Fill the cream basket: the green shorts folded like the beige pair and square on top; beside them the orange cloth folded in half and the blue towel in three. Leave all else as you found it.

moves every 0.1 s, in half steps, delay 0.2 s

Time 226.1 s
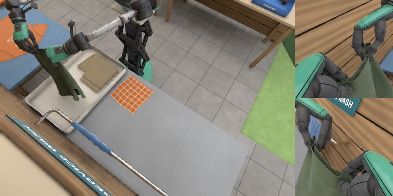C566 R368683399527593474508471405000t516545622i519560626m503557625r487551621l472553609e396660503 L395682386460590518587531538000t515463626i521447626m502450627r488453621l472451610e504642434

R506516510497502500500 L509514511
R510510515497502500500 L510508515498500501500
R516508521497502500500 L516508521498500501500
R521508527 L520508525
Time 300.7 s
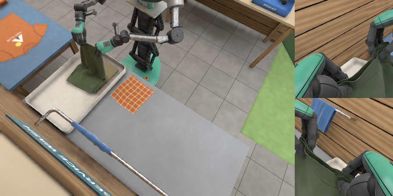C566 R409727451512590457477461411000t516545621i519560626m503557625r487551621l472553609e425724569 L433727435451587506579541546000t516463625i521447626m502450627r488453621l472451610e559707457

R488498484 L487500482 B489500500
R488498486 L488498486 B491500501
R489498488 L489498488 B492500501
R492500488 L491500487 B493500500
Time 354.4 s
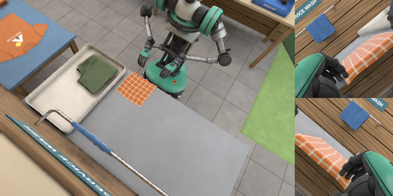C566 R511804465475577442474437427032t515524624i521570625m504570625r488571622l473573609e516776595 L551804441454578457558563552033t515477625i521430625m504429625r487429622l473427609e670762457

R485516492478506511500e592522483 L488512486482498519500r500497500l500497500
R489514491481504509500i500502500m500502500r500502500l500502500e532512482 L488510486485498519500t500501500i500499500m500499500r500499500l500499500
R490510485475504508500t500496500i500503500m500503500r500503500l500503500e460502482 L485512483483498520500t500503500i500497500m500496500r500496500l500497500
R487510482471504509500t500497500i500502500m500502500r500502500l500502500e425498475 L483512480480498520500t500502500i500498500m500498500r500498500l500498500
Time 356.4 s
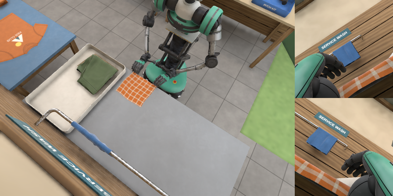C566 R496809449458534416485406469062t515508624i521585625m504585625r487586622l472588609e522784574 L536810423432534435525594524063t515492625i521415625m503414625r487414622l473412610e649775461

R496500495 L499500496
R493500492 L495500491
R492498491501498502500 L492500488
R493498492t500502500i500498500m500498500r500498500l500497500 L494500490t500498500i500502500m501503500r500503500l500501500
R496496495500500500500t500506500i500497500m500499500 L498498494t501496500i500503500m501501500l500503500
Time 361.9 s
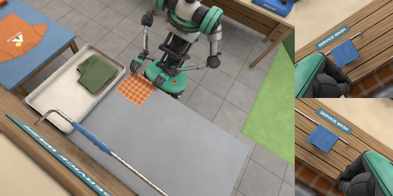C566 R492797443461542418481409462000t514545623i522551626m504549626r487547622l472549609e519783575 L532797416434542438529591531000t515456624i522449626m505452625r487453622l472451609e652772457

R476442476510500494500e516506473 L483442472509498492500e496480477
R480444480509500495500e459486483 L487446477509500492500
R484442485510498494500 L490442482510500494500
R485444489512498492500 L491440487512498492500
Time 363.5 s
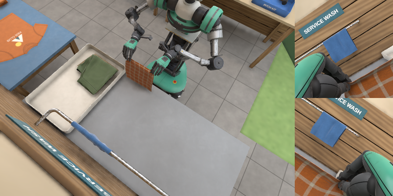C566 R484744437479577440463437432000t514546623i522552626m504549626r487547622l472549609e485757560 L524743412451577458547563561000t515455624i522448626m505451625r487453622l472451609e642751436

R494438508515498492500e481456472 L498438507513498491500
R494444508512498492500e485460476 L500446506512498492500
R495454507510500494500e489468478 L500454506510498494500
R497460505509500495500i496474487 L498460504509500495500
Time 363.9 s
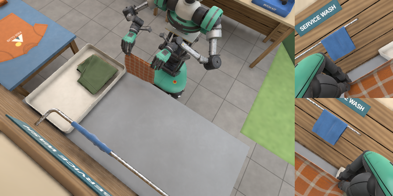C566 R483731439485584448460447425000t514546623i522552626m504549626r487547622l472549609e480748553 L524730414457584466551554568000t515455624i522448626m505451625r487453622l472451609e633744432

R495472504 L500472503
R497480503504500499500 L500482503503500497500
R497492503 L501492502502498499500
L502496499
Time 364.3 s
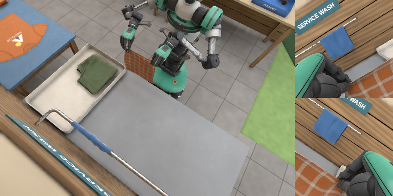C566 R482724440488587452459452423000t514546623i522552626m504549626r487547622l472549609e479743549 L523723415460587470552548570000t515455624i522448626m505451625r487453622l472451609e628739431

hold
R498498501
hold
hold
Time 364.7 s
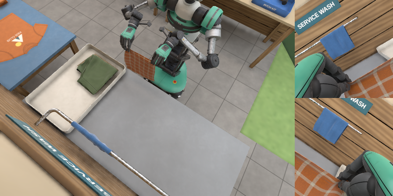C566 R482723440488587453458453422000t514546623i522552626m504549626r487547622l472549609e478742549 L523723415460587471552548571000t515454624i522448626m505451625r487453622l472451609e627738431

hold
hold
hold
hold
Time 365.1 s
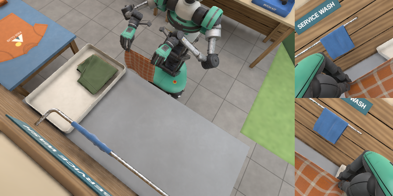C566 R482723440488587453458453422000t514546623i522552626m504549626r487547622l472549609e478742549 L523723415460587471552548571000t515454624i522448626m505451625r487453622l472451609e627738431

hold
hold
hold
hold
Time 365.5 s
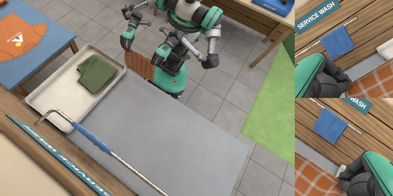C566 R482723440488587453458453422000t514546623i522552626m504549626r487547622l472549609e478742549 L523723415460587471552548571000t515454624i522448626m505451625r487453622l472451609e627738431

hold
hold
hold
hold
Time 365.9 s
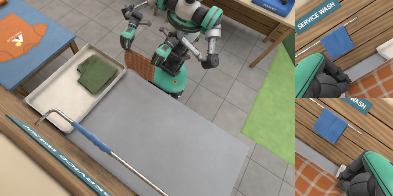C566 R482723440488587453458453422000t514546623i522552626m504549626r487547622l472549609e478742549 L523723415460587471552548571000t515454624i522448626m505451625r487453622l472451609e627738431

hold
hold
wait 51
B502498500
B506494499
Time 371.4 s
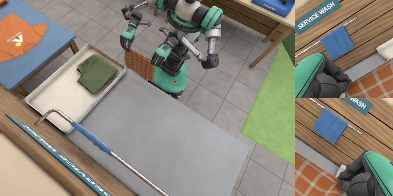C566 R482723440488587453458453422000t514546623i522552626m504549626r487547622l472549609e478742549 L523723415460587471552548571000t515454624i522448626m505451625r487453622l472451609e627738431

B511490498
B515486498
B519482497
B523478496
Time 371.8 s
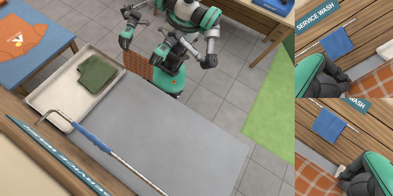C566 R479723440487587453458452423000t514546623i522552626m504549626r487547622l472549609e475742548 L519722415460587471552548571000t515454624i522448626m505451625r487453622l472451609e624738430

B527475496
B531472496
B533469495
B536467494
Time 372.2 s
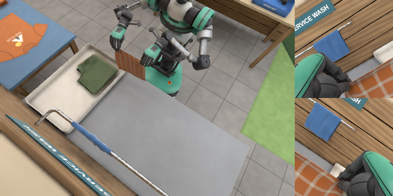C566 R464723438487587453457452423000t514546623i522552626m504549626r487547622l472549609e463742547 L504723413460587471553548570000t515454624i522448626m505451625r487453622l472451609e610738427

B538465494
B540463494
B540462494
B541461494
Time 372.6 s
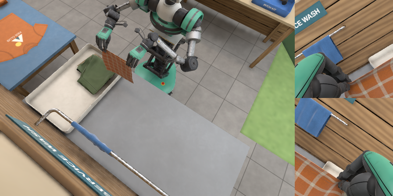C566 R441723437486587454456453424000t514546623i522552626m504549626r487547622l472549609e443742545 L481723410459587472554548569000t514454624i522448626m505451625r487453622l472451609e588738423

B541461494
B541462494
B540463493
B539463494
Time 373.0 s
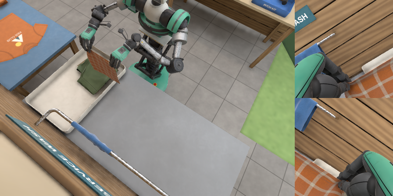C566 R416723435486587454455453424000t514546623i522552626m504549626r487547622l472549609e420742544 L455723408459587473555548568000t514454624i522448626m505451625r487453622l472451609e563738419

B538465494
B536467495
B533470495
B529472496
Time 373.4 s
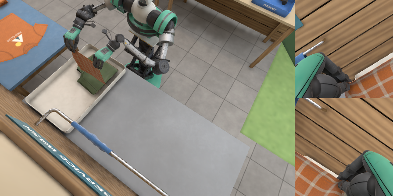C566 R389723434485587454453453425000t514546623i522552626m504549626r487547622l472549609e393742543 L428723406459587473557548567000t514454624i522448626m505451625r487453622l472451609e533738415

B526476496
B522479496
B518483497
B514487498
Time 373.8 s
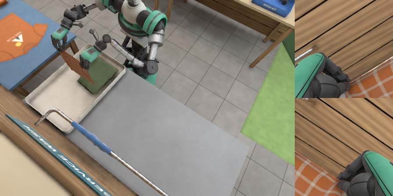C566 R374723434484588454452453426000t514546623i522552626m504549626r487547622l472549609e381742542 L413723405458587474558547567000t514454624i522448626m505451625r487453622l472451609e520738413

B510491499
B505495499
R501498502
hold
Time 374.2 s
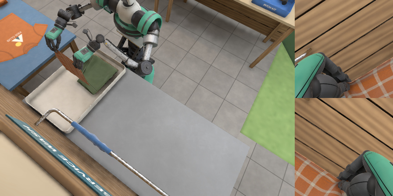C566 R366723434484588454452453426000t514546623i522552626m504549626r487547622l472549609e372742542 L405723405458587474558547566000t514454624i522448626m505451625r487453622l472451609e510738412

hold
hold
hold
R498500501 L498500501
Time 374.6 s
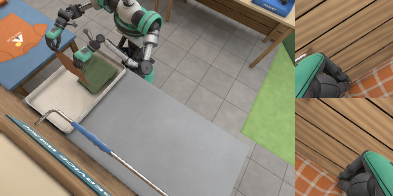C566 R367723434484587454452453426000t514546623i522552626m504549626r487547622l472549609e372742542 L405723405458587474558548566000t514454624i522448626m505451625r487453622l472451609e510738412

hold
L503498500
hold
hold
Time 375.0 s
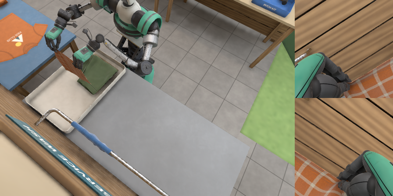C566 R367723434484587454452453426000t514546623i522552626m504549626r487547622l472549609e372742542 L405723406458587474558548566000t514454624i522448626m505451625r487453622l472451609e510738412

hold
hold
hold
hold
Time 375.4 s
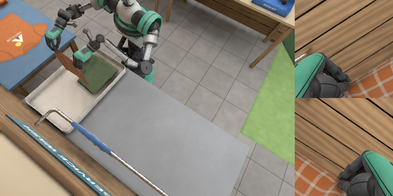C566 R367723434484588454452453426000t514546623i522552626m504549626r487547622l472549609e372742542 L405723405458587474558548566000t514454624i522448626m505451625r487453622l472451609e510738412

hold
hold
hold
hold
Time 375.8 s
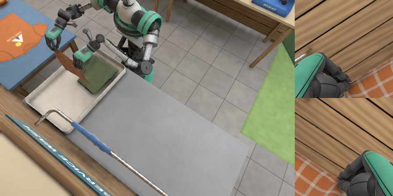C566 R367723434484587454452453426000t514546623i522552626m504549626r487547622l472549609e372742542 L405723405458587474558548566000t514454624i522448626m505451625r487453622l472451609e510738412

hold
hold
hold
hold
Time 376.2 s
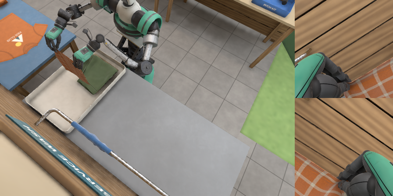C566 R367723434484587454452453426000t514546623i522552626m504549626r487547622l472549609e372742542 L405723405458587474558548566000t514454624i522448626m505451625r487453622l472451609e510738412

hold
hold
hold
hold
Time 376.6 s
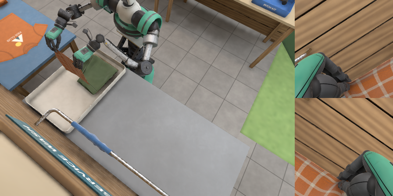C566 R367723434484587454452453426000t514546623i522552626m504549626r487547622l472549609e372742542 L405723405458587474558548566000t514454624i522448626m505451625r487453622l472451609e510738412

hold
hold
hold
hold
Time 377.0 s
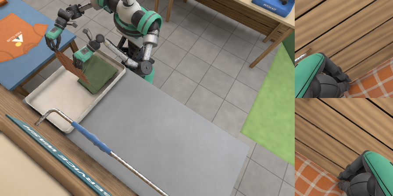C566 R367723434484587454452453426000t514546623i522552626m504549626r487547622l472549609e372742542 L405723405458587474558548566000t514454624i522448626m505451625r487453622l472451609e510738412

hold
hold
hold
hold
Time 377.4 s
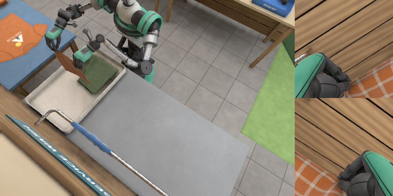C566 R367723434484587454452453426000t514546623i522552626m504549626r487547622l472549609e372742542 L405723405458587474558548566000t514454624i522448626m505451625r487453622l472451609e510738412

hold
hold
hold
hold
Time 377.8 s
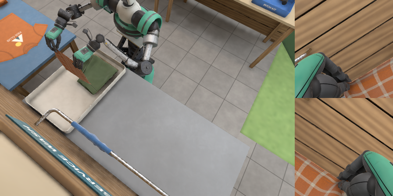C566 R367723434484587454452453426000t514546623i522552626m504549626r487547622l472549609e372742542 L405723405458587474558548566000t514454624i522448626m505451625r487453622l472451609e510738412

hold
hold
hold
hold
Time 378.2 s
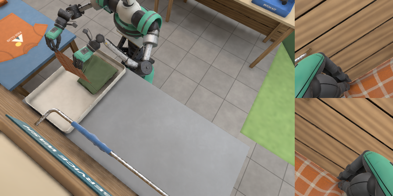C566 R367723434484587454452453426000t514546623i522552626m504549626r487547622l472549609e372742542 L405723405458587474558548566000t514454624i522448626m505451625r487453622l472451609e510738412

hold
hold
hold
hold
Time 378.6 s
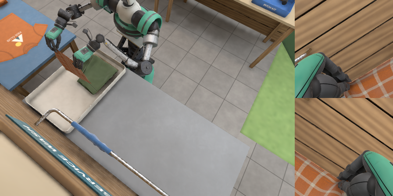C566 R367723434484587454452453426000t514546623i522552626m504549626r487547622l472549609e372742542 L405723405458587474558548566000t514454624i522448626m505451625r487453622l472451609e510738412

hold
hold
hold
hold
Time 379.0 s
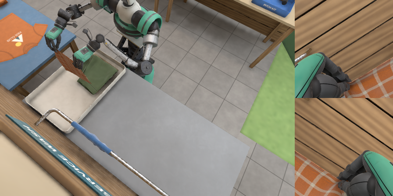C566 R367723434484587454452453426000t514546623i522552626m504549626r487547622l472549609e372742542 L405723405458587474558548566000t514454624i522448626m505451625r487453622l472451609e510738412

hold
hold
hold
hold
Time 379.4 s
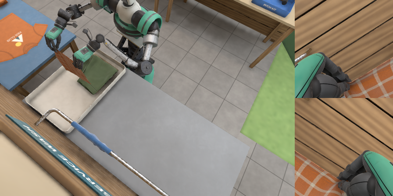C566 R367723434484587454452453426000t514546623i522552626m504549626r487547622l472549609e372742542 L405723405458587474558548566000t514454624i522448626m505451625r487453622l472451609e510738412

hold
hold
hold
hold
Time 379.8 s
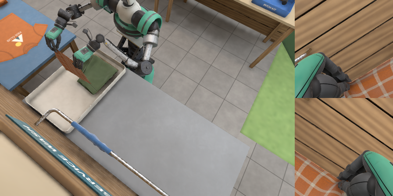C566 R367723434484587454452453426000t514546623i522552626m504549626r487547622l472549609e372742542 L405723405458587474558548566000t514454624i522448626m505451625r487453622l472451609e510738412

hold
hold
hold
hold
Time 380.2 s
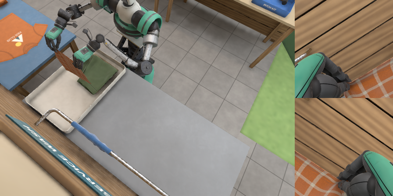C566 R367723434484587454452453426000t514546623i522552626m504549626r487547622l472549609e372742542 L405723405458587474558548566000t514454624i522448626m505451625r487453622l472451609e510738412

hold
hold
hold
hold
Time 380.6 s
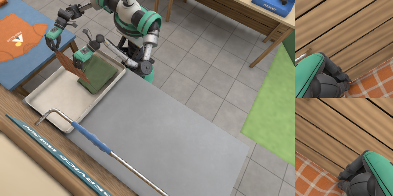C566 R367723434484587454452453426000t514546623i522552626m504549626r487547622l472549609e372742542 L405723405458587474558548566000t514454624i522448626m505451625r487453622l472451609e510738412

hold
hold
hold
hold
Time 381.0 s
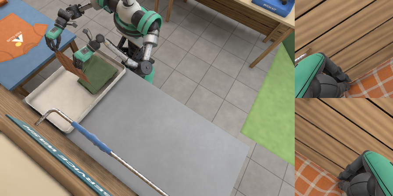C566 R367723434484587454452453426000t514546623i522552626m504549626r487547622l472549609e372742542 L405723405458587474558548566000t514454624i522448626m505451625r487453622l472451609e510738412

hold
hold
hold
hold
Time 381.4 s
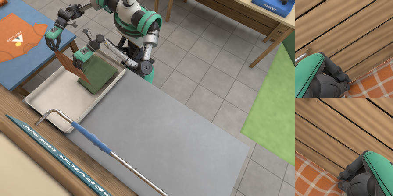C566 R367723434484587454452453426000t514546623i522552626m504549626r487547622l472549609e372742542 L405723405458587474558548566000t514454624i522448626m505451625r487453622l472451609e510738412

hold
hold
hold
hold
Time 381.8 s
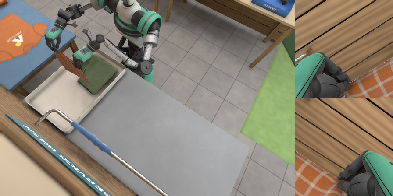C566 R367723434484587454452453426000t514546623i522552626m504549626r487547622l472549609e372742542 L405723405458587474558548566000t514454624i522448626m505451625r487453622l472451609e510738412

hold
hold
hold
hold
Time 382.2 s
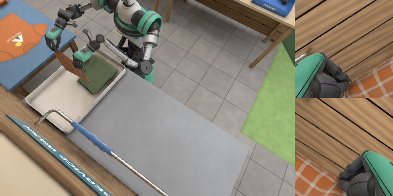C566 R367723434484587454452453426000t514546623i522552626m504549626r487547622l472549609e372742542 L405723405458587474558548566000t514454624i522448626m505451625r487453622l472451609e510738412

hold
hold
hold
hold
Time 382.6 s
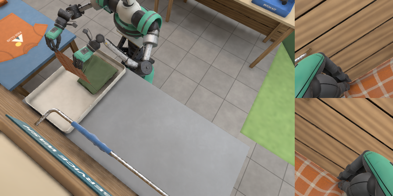C566 R367723434484587454452453426000t514546623i522552626m504549626r487547622l472549609e372742542 L405723405458587474558548566000t514454624i522448626m505451625r487453622l472451609e510738412

hold
hold
hold
hold
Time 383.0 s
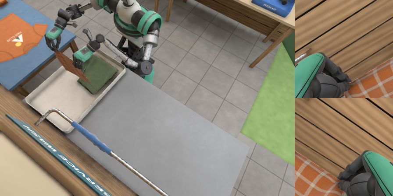C566 R367723434484587454452453426000t514546623i522552626m504549626r487547622l472549609e372742542 L405723405458587474558548566000t514454624i522448626m505451625r487453622l472451609e510738412

hold
hold
hold
hold
hold
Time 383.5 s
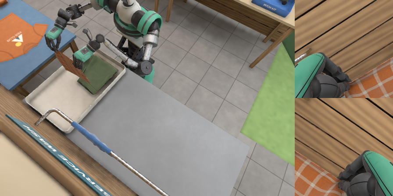C566 R367723434484587454452453426000t514546623i522552626m504549626r487547622l472549609e372742542 L405723405458587474558548566000t514454624i522448626m505451625r487453622l472451609e510738412

hold
hold
hold
hold
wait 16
